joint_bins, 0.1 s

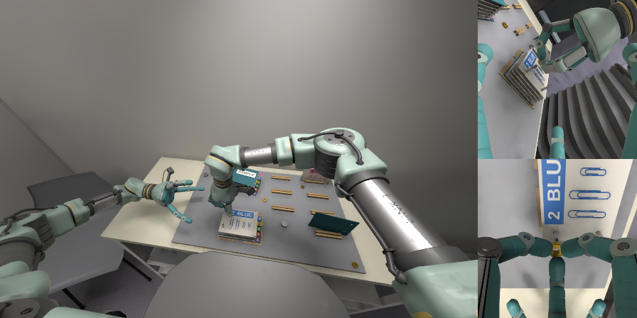R joints 91 -4 -106 89 -115 89 97, 424 110 93, 0 0 -100, -87 50 0, 11, tips 0 -14 133, 11 7 133, -12 7 132. L joints 39 60 -65 80 -38 86 -141, 427 231 131, 0 -100 0, 0 0 100, 142, tips 0 82 146, 70 -40 147, -71 -41 147. Torso joints 367. Base. Camera 109 15 629, 74 11 -67, 15 -99 0

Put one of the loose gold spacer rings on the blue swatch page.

127 128 127 128 127 127 129 0 128 128 128 128 128 128 128 128 128 128 128 128 128 128 128 128 255 128 128 128 128 128 128 128 128 128 128 128 128 128
